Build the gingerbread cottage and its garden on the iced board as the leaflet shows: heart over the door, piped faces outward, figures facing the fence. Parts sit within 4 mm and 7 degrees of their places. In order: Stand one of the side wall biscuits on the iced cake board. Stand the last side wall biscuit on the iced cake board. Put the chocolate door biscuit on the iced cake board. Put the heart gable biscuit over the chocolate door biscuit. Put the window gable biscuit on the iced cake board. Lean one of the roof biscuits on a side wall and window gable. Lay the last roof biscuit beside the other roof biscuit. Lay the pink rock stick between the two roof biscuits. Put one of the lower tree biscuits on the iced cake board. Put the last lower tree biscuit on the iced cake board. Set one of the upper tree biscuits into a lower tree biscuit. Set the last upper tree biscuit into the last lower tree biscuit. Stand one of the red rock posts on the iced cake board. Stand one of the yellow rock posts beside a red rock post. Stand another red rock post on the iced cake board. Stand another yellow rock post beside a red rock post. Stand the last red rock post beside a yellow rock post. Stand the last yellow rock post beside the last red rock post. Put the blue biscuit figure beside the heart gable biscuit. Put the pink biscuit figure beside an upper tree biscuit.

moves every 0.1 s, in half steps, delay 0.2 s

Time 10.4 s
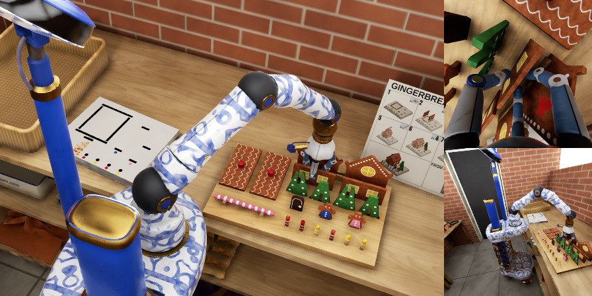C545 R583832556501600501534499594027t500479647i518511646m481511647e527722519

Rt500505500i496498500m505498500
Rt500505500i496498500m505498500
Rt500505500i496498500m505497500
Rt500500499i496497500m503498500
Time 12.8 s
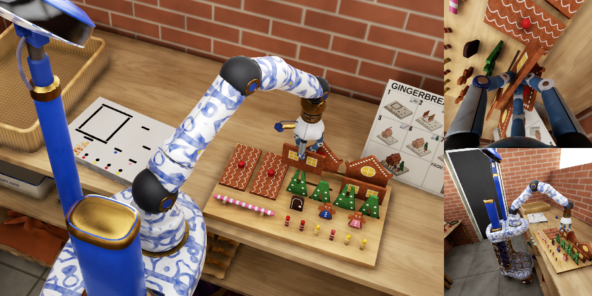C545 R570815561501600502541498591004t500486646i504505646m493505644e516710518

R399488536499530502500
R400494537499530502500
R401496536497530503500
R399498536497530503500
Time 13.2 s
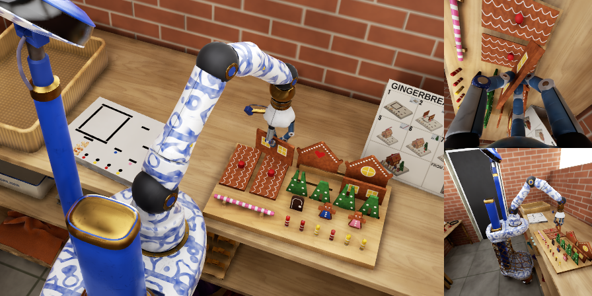C545 R549811569501600501559498581004t500486646i504505646m493505644e503702520

R399498536499530502500
R400498537499530502500
R399498536499530502500
R401498536499530502500
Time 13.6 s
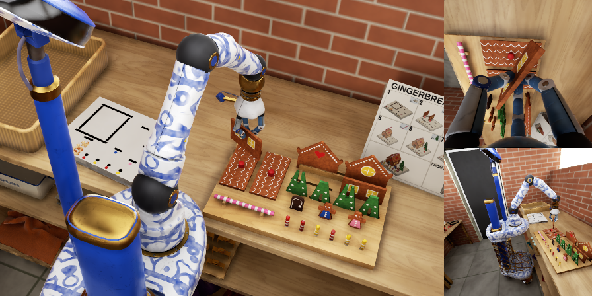C545 R526811577500600500576500565004t500486646i504505646m493505644e491699523

R401498536499530502500
R399498536499530502500
R399498536499530502500
R401498536500530503500
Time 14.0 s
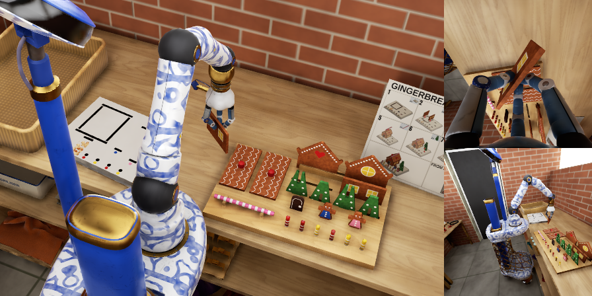C545 R504811586500600500589501546004t500486646i504505646m493505644e481698526

R400498537502532501500
R401498536500530500500
R399498536500530500500
R400498537500530503500
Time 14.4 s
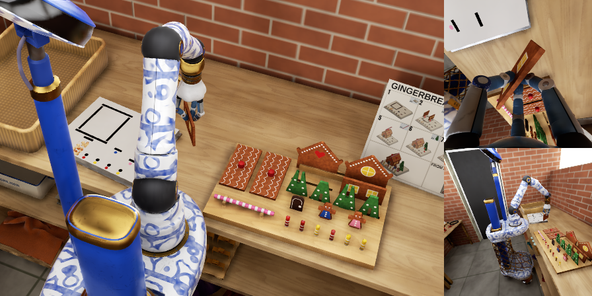C545 R482810594499600500597501524004t500486646i504505646m493505644e471699529

R400498537500530503500
R401498536502530501500
R401498536502530501500
R400498535502530501500
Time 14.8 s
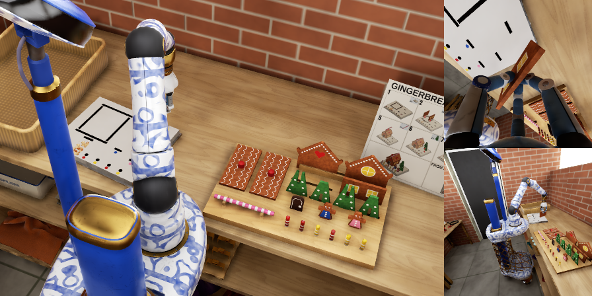C545 R460810602498600500600502502004t500486646i504505646m493505644e461703533

R400500537502530501500
R401500536502530501500
R400500537502530501500i490491493
R400500537502530501500
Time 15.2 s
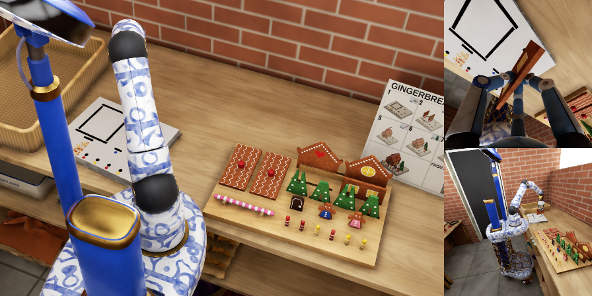C545 R438810610497600501598503479004t500486646i504505646m493505644e450709537

R400504537502528501500
R400508537502524501500
R404514536502518501500
R415522532502512501500
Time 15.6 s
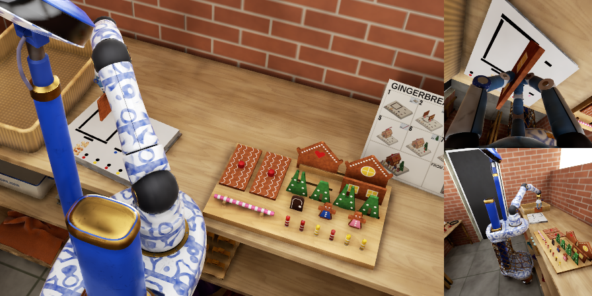C545 R416811618497600502591503459004t500486646i505505646m493505644e438719542

R433530525502506501500
R461536517
R481532508
R495516503
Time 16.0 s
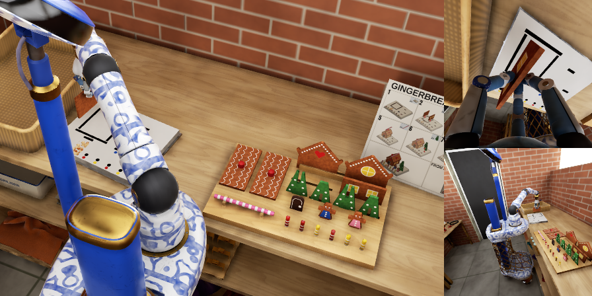C545 R399816625497600502588503452004t500486646i505505646m493505644e430735548

R500502500502500501500
hold
R500498500502500501500
hold
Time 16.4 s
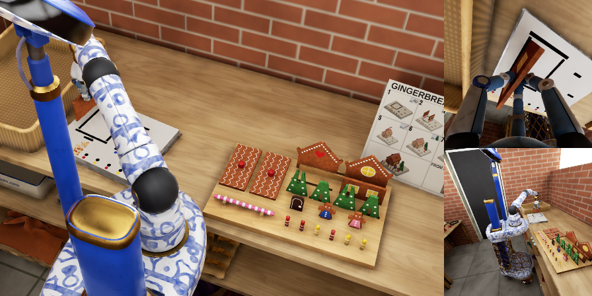C545 R398819625497600503587504452004t500486646i505505646m493505644e428739549

hold
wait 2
R503498500
hold
hold
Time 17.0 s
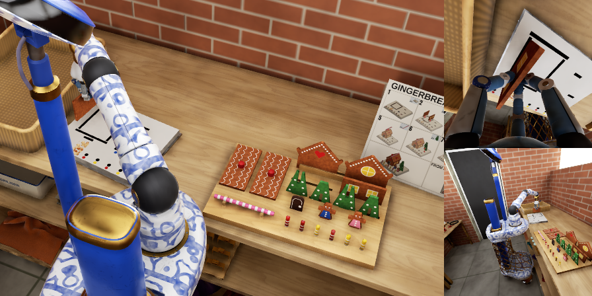C545 R398819625496600503587505452004t500486646i505505646m493505644e428738549

hold
R500506503
R500516503500498497500
R500520503
R500518503501498498500
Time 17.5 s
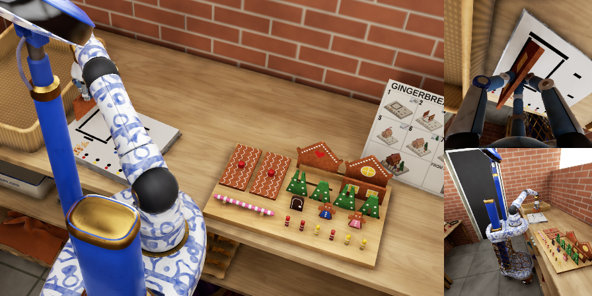C545 R398820625496600503587505452004t500486646i505505646m493505644e429739549

R500512503
R500506500t500512494i491492493
hold
hold
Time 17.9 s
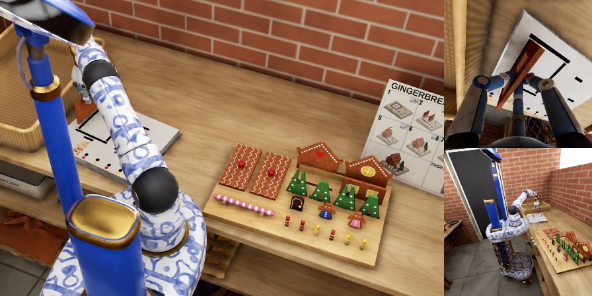C545 R398823626498600503588504453004t500486646i505505646m493505644e428742550

R501504498
R500508497
R498510499
R500512500
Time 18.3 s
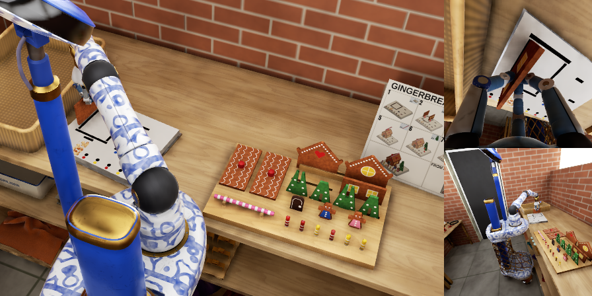C545 R398824626498600503588504453004t500486646i505505646m493505644e428742550

R500514500
R500512500
R500510500
R501508498
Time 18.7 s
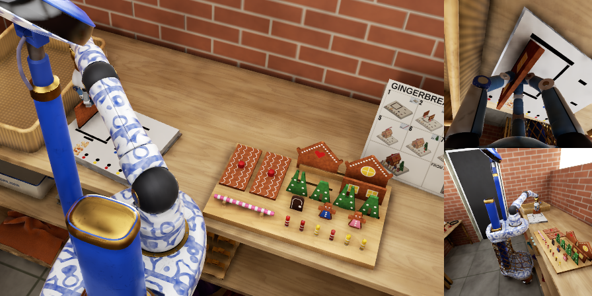C545 R398827626498600503588504453004t500486646i505505646m493505644e428743550

R501504498
hold
hold
R500506500
R500510500
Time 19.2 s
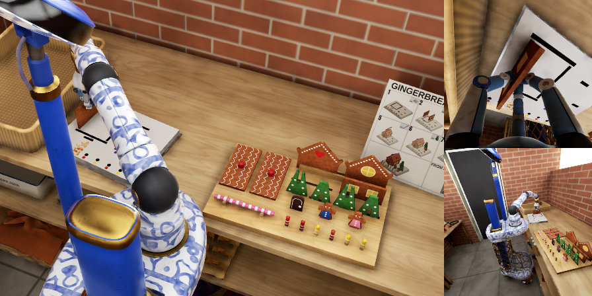C545 R398829626498600503588504453004t500486646i505505646m493505644e427744551

R500512500
R500512500t500509496i493494496m507495496
R500508500t500503499i498498499m502498499
Rt500499500i501500500m499500500
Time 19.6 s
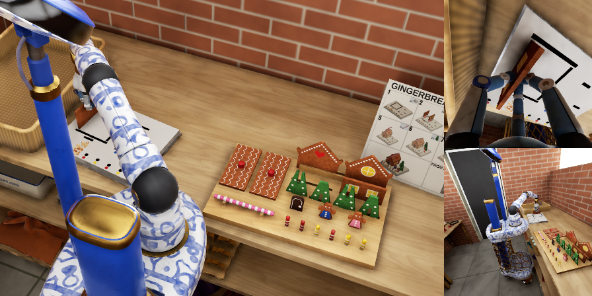C545 R398831626498600503588504453004t500486646i505505646m493505644e427745551

Rt500499500i501500500m499501500
Rt500498499i502501499m498501499
Rt500498499
Rt500495500i507504500m495503501
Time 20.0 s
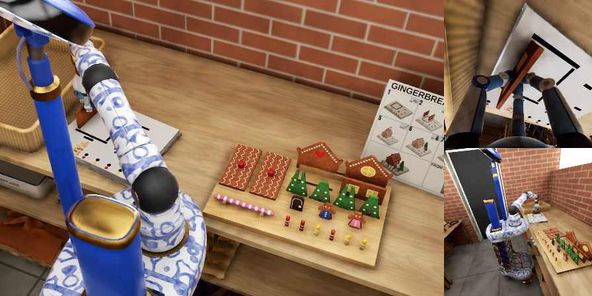C545 R398832626498600503588504453008t500483647i506506646m491506645e427745551

Rt500495501i511505501m493503502
Rt500497501i510504501m493503502
Rt500501500
R501498498t500501500
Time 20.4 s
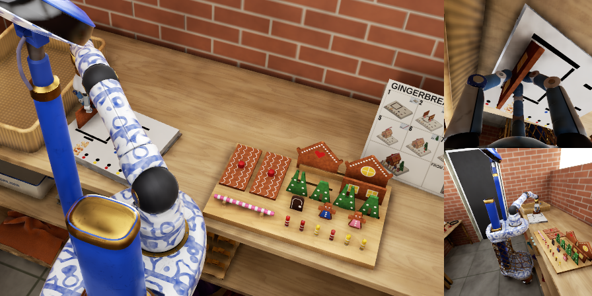C545 R398832626498600503588504453020t500479647i513509646m486508646e427745551

R501490498
R500480500m499501500
R500472500
R503464500
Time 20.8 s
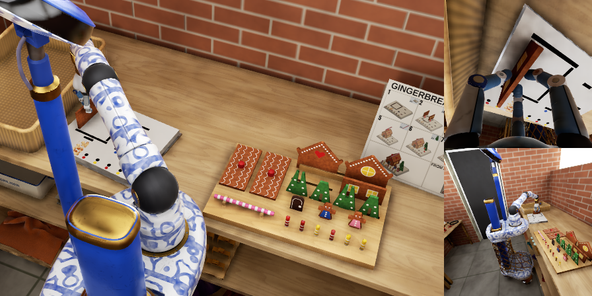C545 R398830626498600503588504453025t500479647i518511646m483510646e427744551

R511454496
R526448490499498502500t500498500i502501500m497501500
R553452479499496502500
R581462470498492499500
